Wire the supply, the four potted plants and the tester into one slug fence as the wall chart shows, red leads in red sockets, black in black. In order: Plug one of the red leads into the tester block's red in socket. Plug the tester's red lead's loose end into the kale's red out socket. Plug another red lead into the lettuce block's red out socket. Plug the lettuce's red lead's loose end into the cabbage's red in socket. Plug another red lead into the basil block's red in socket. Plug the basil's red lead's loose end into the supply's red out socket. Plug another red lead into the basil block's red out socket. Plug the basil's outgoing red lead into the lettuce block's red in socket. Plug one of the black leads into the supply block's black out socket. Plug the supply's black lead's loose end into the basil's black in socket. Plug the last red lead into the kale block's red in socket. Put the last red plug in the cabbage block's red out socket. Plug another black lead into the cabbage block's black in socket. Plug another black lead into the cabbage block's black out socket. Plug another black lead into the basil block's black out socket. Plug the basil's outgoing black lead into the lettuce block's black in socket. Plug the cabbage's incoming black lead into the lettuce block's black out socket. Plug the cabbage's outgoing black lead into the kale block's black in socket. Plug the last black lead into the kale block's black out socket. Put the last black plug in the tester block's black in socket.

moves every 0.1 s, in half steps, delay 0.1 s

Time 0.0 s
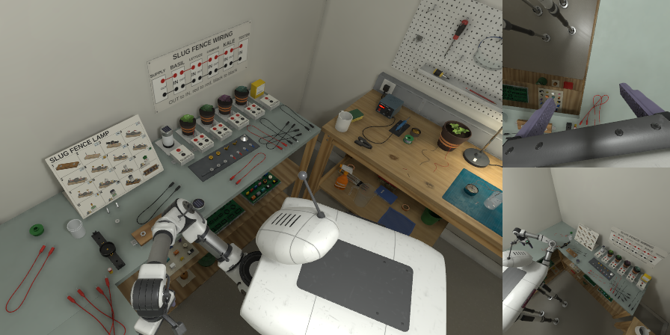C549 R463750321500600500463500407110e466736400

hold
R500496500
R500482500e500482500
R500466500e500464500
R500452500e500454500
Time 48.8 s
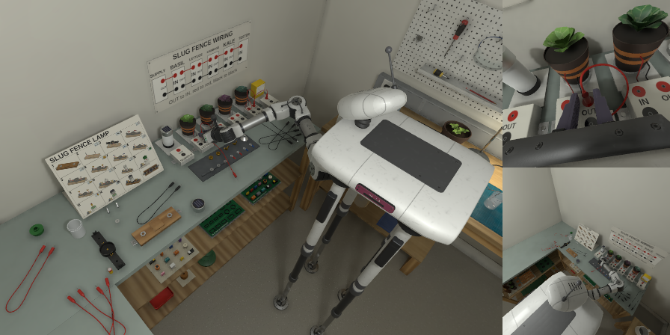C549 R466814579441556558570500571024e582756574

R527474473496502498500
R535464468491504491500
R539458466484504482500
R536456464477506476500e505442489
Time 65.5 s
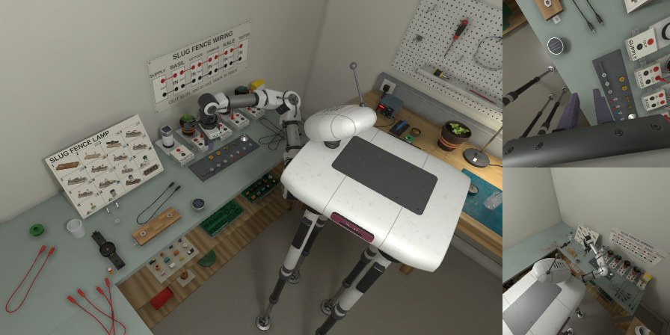C549 R479761501500600500445500584024e563723537

B508545520
B508544519
B508542519
B508540518
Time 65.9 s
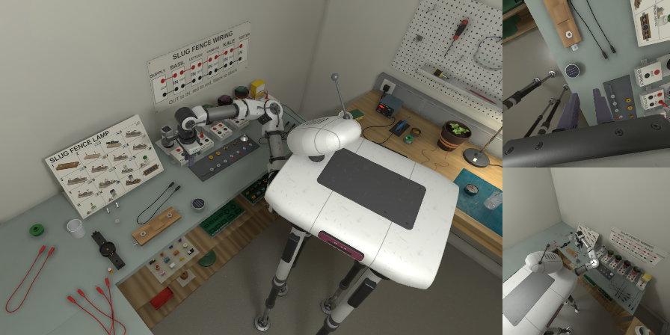C549 R461761479500600500440500580024e542723520

B508537517
B507534515
B506530514
B505527512
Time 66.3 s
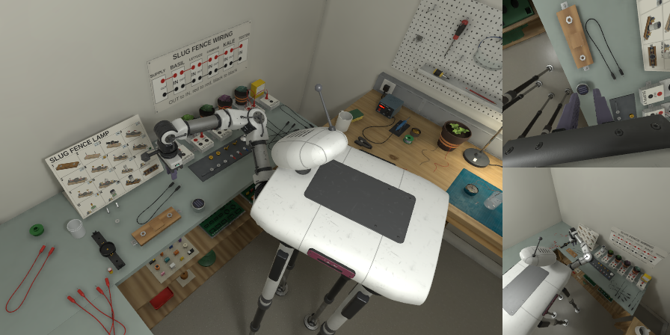C549 R447761460500600500437500577024e526723505

B504523510
B503518508
B503513506
B502508504
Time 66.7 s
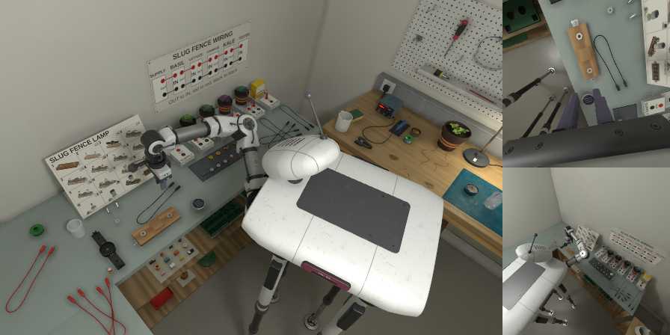C549 R440761449500600500434500576024e516723495

R500500502
hold
hold
R495504492502490498500
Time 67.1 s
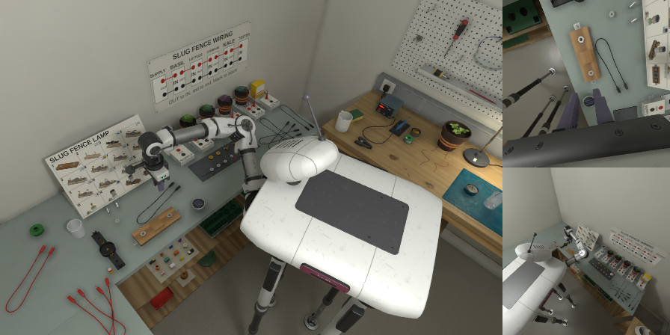C549 R439761447500600500434500575024e514723493

R490510483506480495500
R483516470507472493500
R476520460509468493500
R469524453509466493500
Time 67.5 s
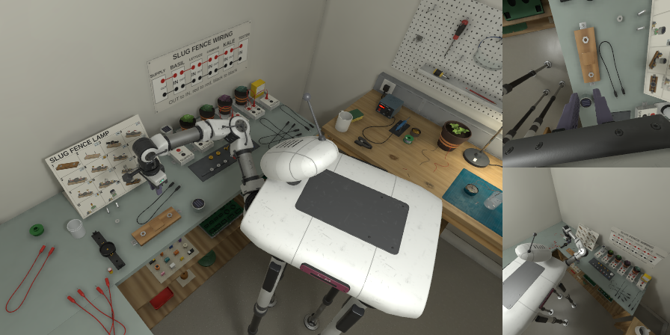C549 R436764443503600504423500564024e509723491

R469526451509464493500
R469526451510464495500
R471526451510464497500
R469526451512464497500
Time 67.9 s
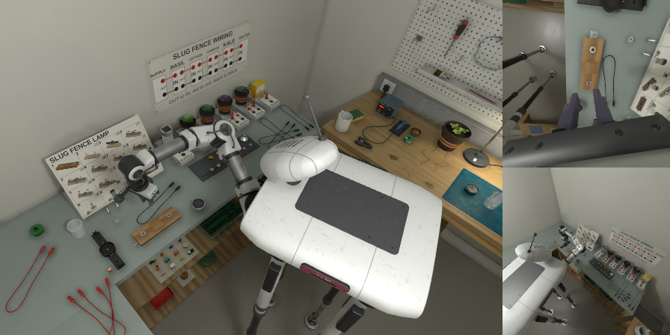C549 R429769433506599513409500542024e495724485

R469526451512464497500
R468526449512464497500
R471526451510464499500
R469526451510466501500
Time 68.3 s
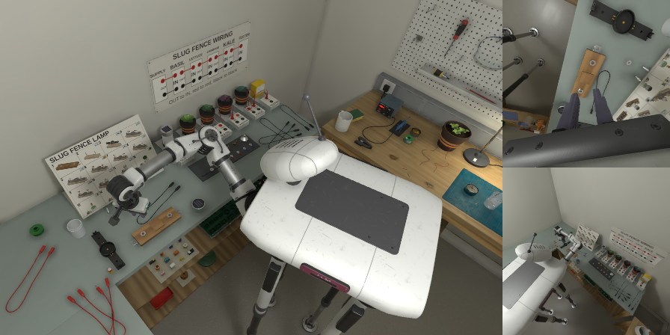C549 R423775422504597523401500517024e482725476

R469528451512466501500
R471528451512464501500
R471526451510464501500
R469526453510464503500
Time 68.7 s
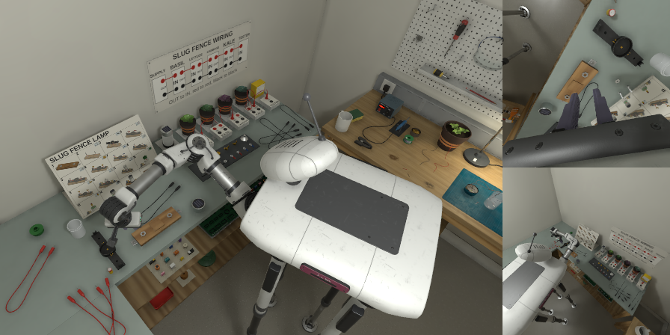C549 R416780412497595531400500491024e473726467

R469526453510464503500
R471526453510464503500
R471526451511464505500
R469526451511464507500
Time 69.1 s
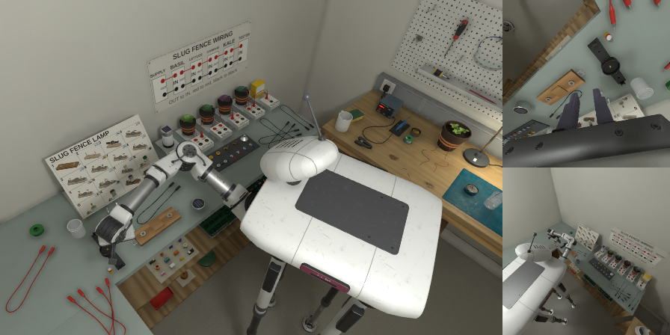C549 R409786402487592536406500466024e465729459

R469526453511464507500
R469526453509466507500
R469528453509466507500
R471528453509464507500
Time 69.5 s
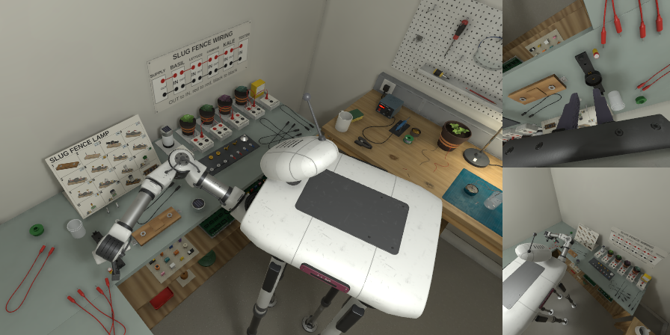C549 R403791392473588538418500443024e460731450

R471530455509464507500
R471532457507470507500
R471536459505476508500
R474542461502486504500
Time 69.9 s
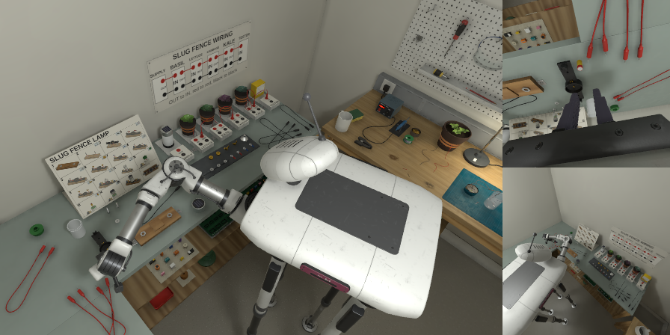C549 R396798383460585536433501425024e456734444

R476546462500494502500
R478548468
R483548474
R490536483
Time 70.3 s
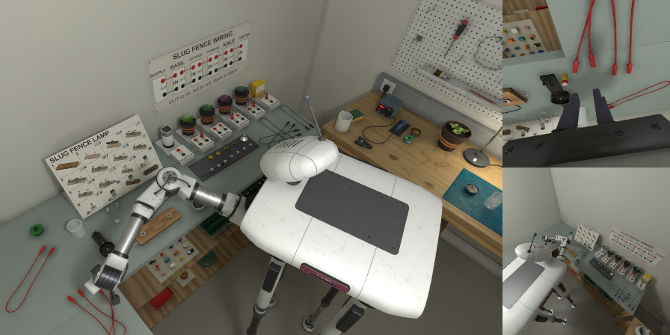C549 R391808376458584535437500422024e452739437

R493524491
R497510494
R500504498
hold
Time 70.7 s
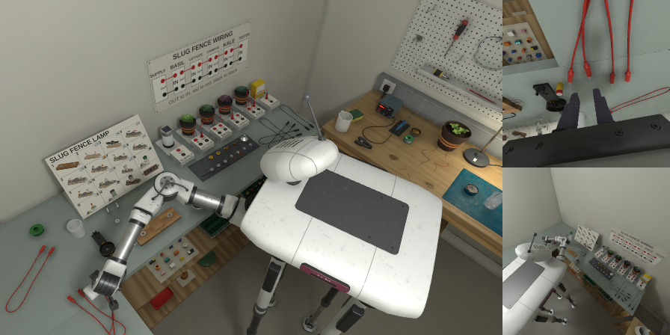C549 R390812374458584535437500423024e450743434

R500500500
hold
hold
hold
R498500498
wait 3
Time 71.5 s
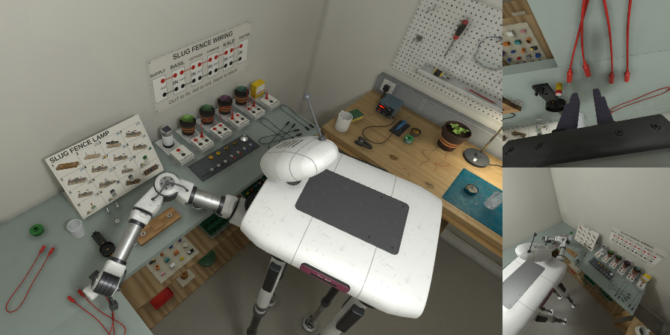C549 R390812373458584535437500422024e450743433

R501522490
R500546482
R498560484500502500500
R499558494
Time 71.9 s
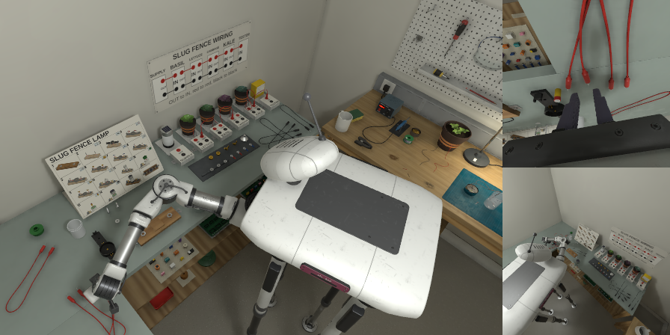C549 R390817372458584535437500422024e449746431

R502544498
R500526500
R500510500
hold
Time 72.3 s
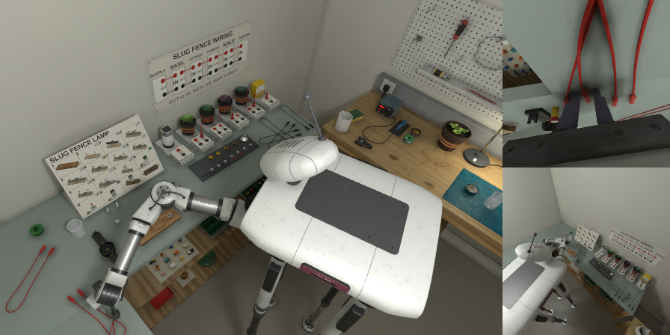C549 R390825371458584535436500423024e448750429

R500510502500500498476
hold
hold
hold
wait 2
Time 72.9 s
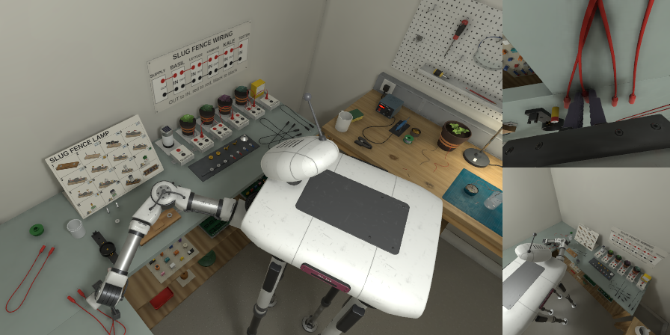C549 R390825370458584535436500423011e448750429

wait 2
R498502502
R498490502
R502466496
R510438485498502498500
R521424470493510495500
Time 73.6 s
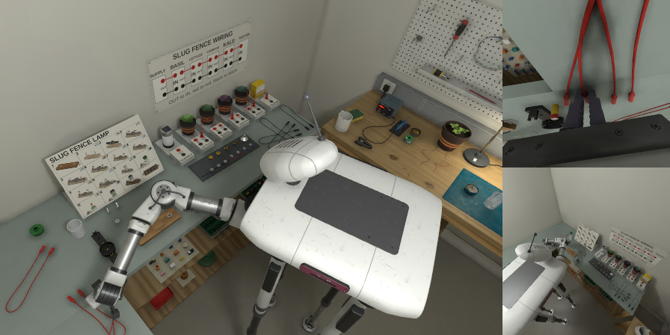C549 R390823370458584535436500423010e448749430

R526422457489520487500
R531426448484526484500
R532426444484530482500
R534428444482530482500
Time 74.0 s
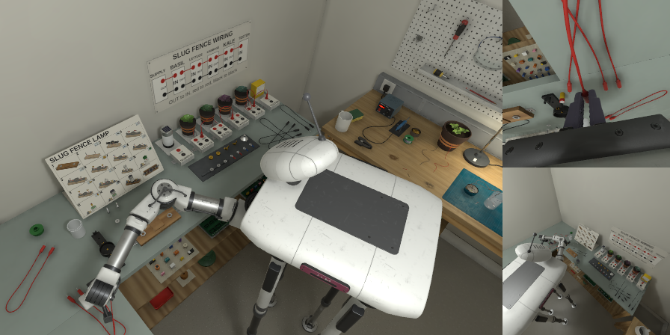C549 R395807362469589532427499431010e449743425

R534430444480530484500
R534432444478530486500
R534432444478528486500
R532430446479528488500
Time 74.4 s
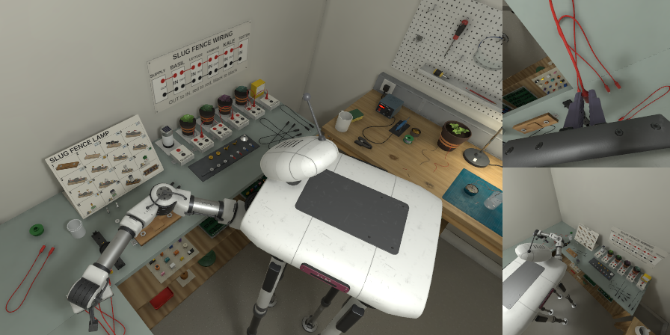C549 R402792350486596524414500449010e449739417

R531426448479530490500
R529424451477530490500
R527420455475528493500
R524416461475528493500
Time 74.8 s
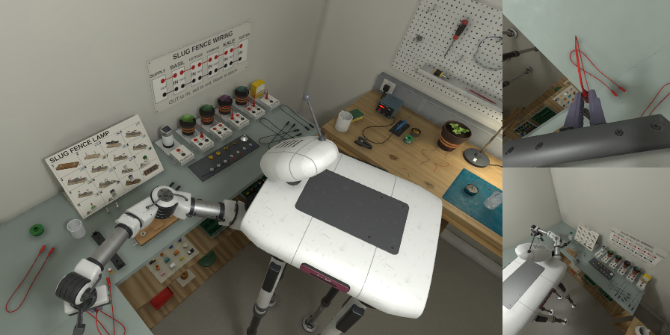C549 R408776339497600509405500469010e451735412

R520414466475530495500
R519412470475530497500
R515410474475530497500
R512408481474528499500
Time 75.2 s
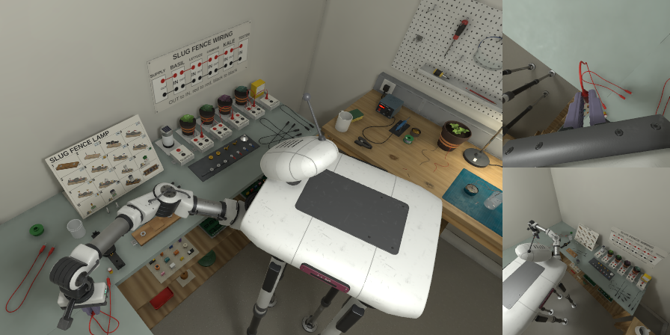C549 R413758331500600491401500490010e453729411

R510406485474528499500
R509406489474530501500
R507406491476530503500e514474515
R507406491476530505500e507486509
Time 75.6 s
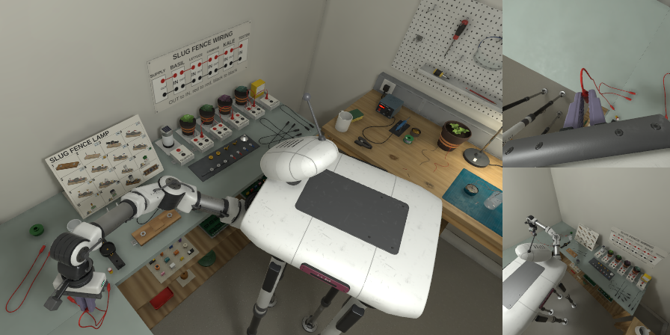C549 R415738328497596473401500511010e457722414

R507404489474528505500e509486505
R507404491475528507500e508486503
R507404491477530509500e512482501
R507408491477530511500e510484497
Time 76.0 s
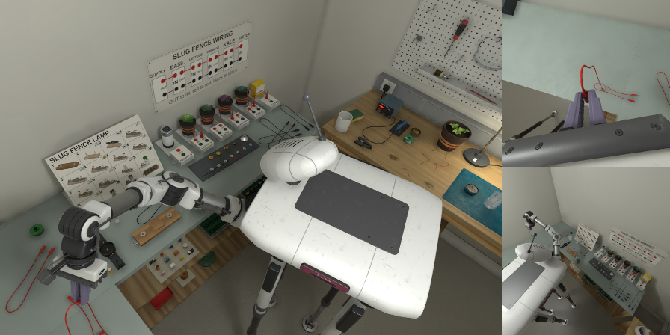C549 R417718326486590458405500532010e459719415

R507412491477530511500e507490491
R507424493479526510500e506492495
R506446495483522510500e502496502
R502470498489516509500e498502504
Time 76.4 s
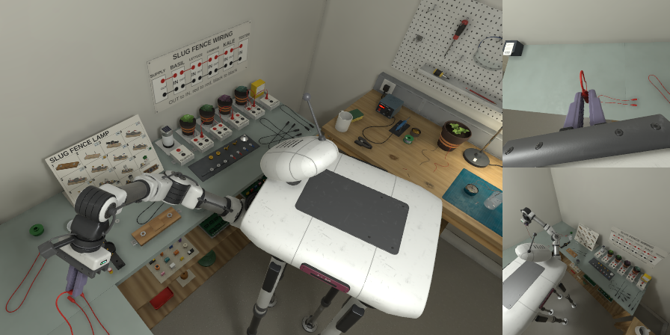C549 R418700324470581449414501551010e460716413

R500490498494508505500e498504502
hold
hold
hold
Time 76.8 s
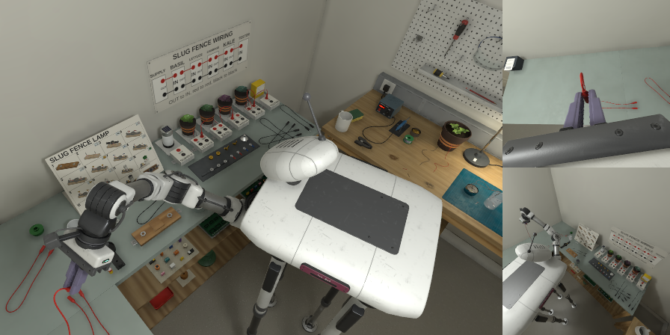C549 R419696324463576447418500557010e460716414

hold
hold
hold
hold
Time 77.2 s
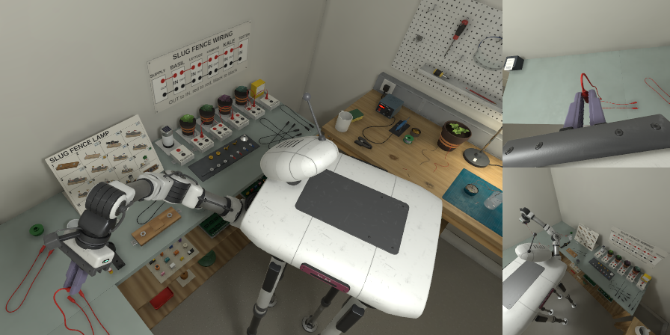C549 R419696324463576447418500557010e460716414

hold
hold
hold
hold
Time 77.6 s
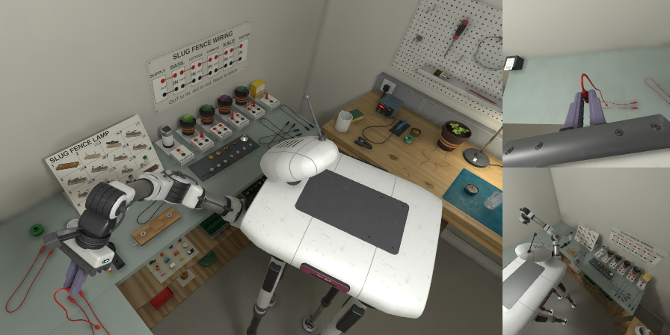C549 R419696324463577447418500557010e460716414

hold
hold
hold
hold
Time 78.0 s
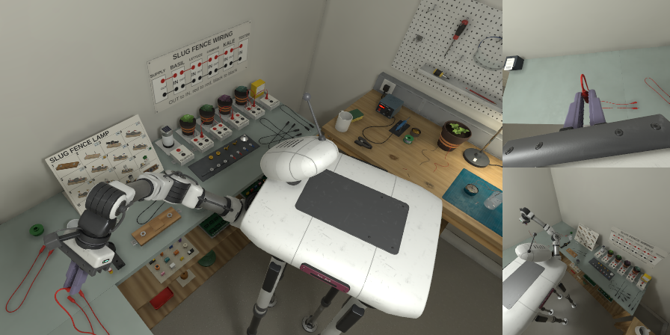C549 R419696324463577447418500557010e460716414

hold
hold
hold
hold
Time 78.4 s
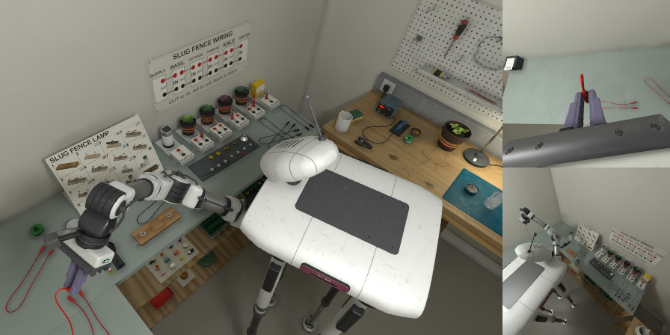C549 R419696324463577447418500557010e460716414

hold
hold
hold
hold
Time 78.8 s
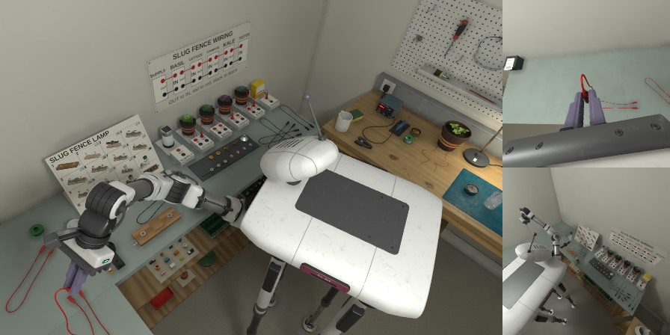C549 R419696324463577447418500557010e460716414

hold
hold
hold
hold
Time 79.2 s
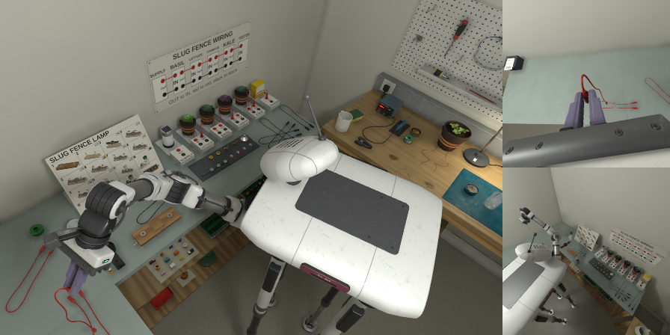C549 R419696324463577447418500557010e460716414

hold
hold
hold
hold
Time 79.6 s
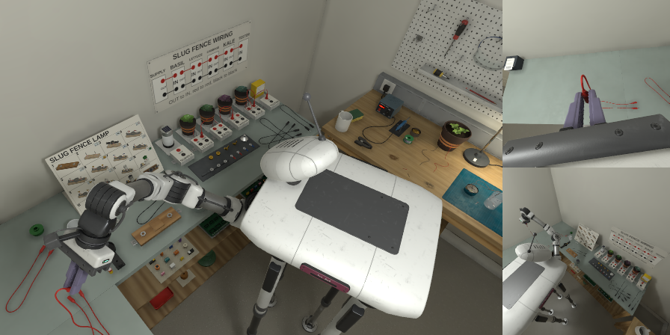C549 R419696324463577447418500557010e460716414

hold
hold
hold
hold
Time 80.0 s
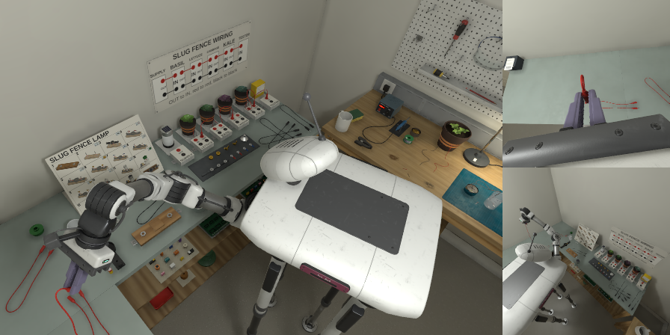C549 R419696324463577447418500557010e460716414

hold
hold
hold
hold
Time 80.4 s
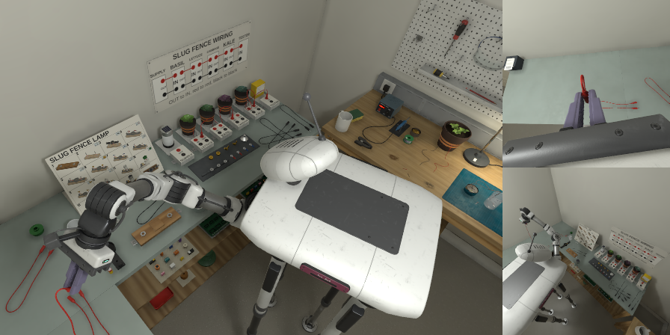C549 R419696324463577447418500557010e460716414

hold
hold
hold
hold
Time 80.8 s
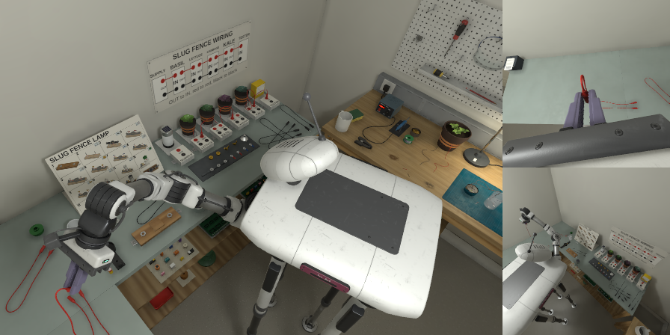C549 R419696324463577447418500557010e460716414

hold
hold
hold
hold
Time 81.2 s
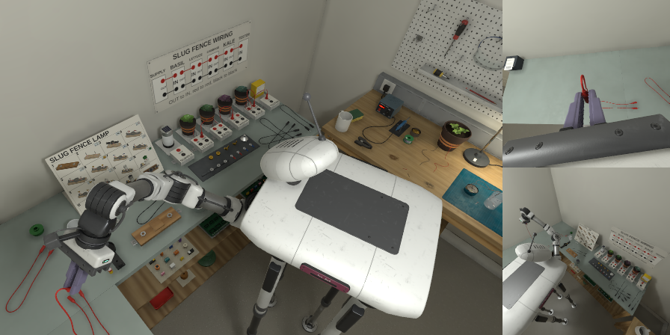C549 R419696324463577447418500557010e460716414

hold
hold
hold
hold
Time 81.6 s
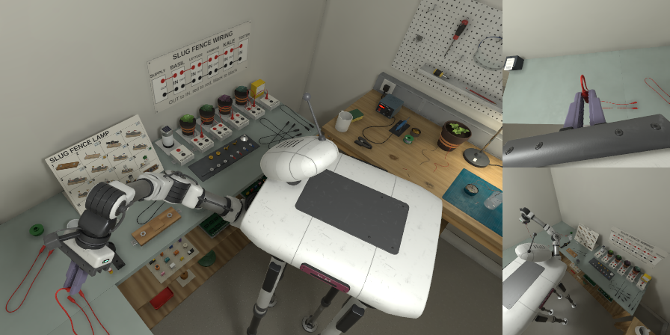C549 R419696324463577447418500557010e460716414

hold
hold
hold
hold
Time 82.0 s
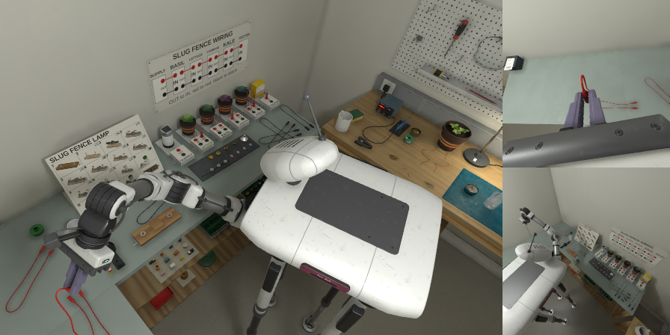C549 R419696324463577447418500557010e460716414

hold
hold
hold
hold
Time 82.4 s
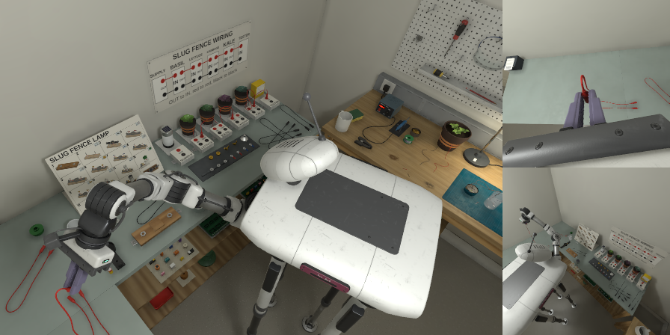C549 R419696324463577447418500557010e460716414

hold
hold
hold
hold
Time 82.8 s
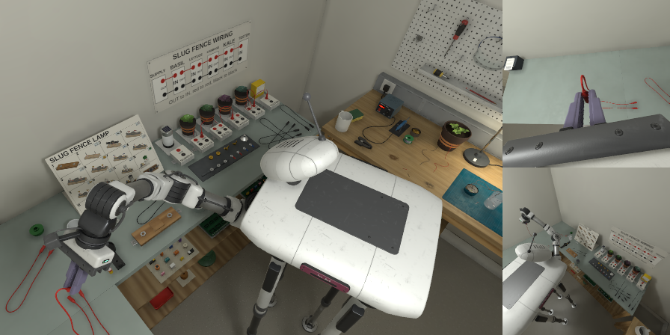C549 R419696324463577447418500557010e460716414

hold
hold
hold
R506500515500502500500
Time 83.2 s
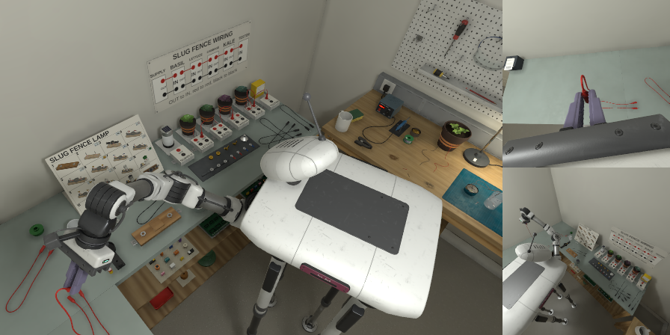C549 R419696324463577447418500557010e460716414

R514500533500504500500
R527500559498508500500
R537500580498512500500
R545502596498514500500
